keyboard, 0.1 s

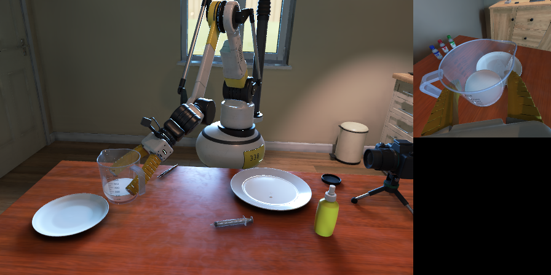R -228 430 718, -66 56 -49, -60 -1 80, 100. Camera 545, 1 37 93, 100 -3 0

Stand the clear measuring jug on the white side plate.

> a23 s3 q1 x9
